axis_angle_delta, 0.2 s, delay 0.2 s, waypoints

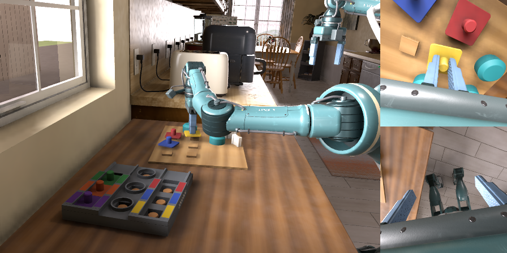R 414 -47 298, 0 0 -100, 0 -100 0, 110. L 510 428 49, 0 0 -100, 96 -28 0, 17. Base. Camera -530 900 416, 87 -39 -30, -39 -92 4

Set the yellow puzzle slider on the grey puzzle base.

right position: 0.0 0.0 0.0
left position: -5.1 3.3 5.0; rotation: -0.19 -0.31 0.93 0.1; gripper: 1.4
base: 0.0 0.0 0.0
